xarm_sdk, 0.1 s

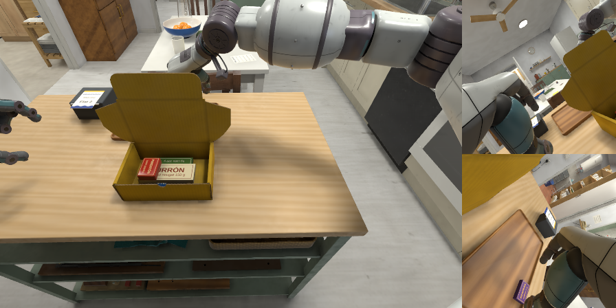R 858 -181 145, 42 -21 -88, 44 90 0, 48, tips 21 11 153, 21 105 155, 9 55 93. L 719 222 203, 45 -35 -82, -64 51 -57, 42, tips 21 -15 153, 21 -101 155, 8 -54 93. Base. Camera 218 -33 515, 63 -28 -72, -41 -91 0
right.set_servo_cartesian([858.1, -180.6, 144.5, 179.8, 28.0, 153.6])
right.set_gripper_position(346)
right.move_thumb(21.5, 10.9, 153.4)
right.move_index(21.1, 104.9, 154.8)
right.move_middle(8.9, 54.5, 92.9)
left.set_servo_cartesian([719.4, 221.6, 202.9, -145.0, 0.2, -128.2])
left.set_gripper_position(301)
left.move_thumb(21.3, -14.9, 153.1)
left.move_index(21.2, -101.1, 154.8)
left.move_middle(8.5, -53.9, 92.7)
base.move(0.0, 0.0, 0.0)

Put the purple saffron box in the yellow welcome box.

right.set_servo_cartesian([893.9, -183.3, 110.9, 180.4, 30.5, 156.8])
right.set_gripper_position(348)
right.move_thumb(21.6, 11.2, 153.4)
right.move_index(21.1, 105.0, 154.8)
right.move_middle(8.9, 54.5, 93.0)
left.set_servo_cartesian([719.2, 221.9, 202.7, -144.9, 0.1, -128.3])
left.set_gripper_position(303)
left.move_index(21.2, -101.6, 154.9)
left.move_middle(8.5, -53.9, 92.9)
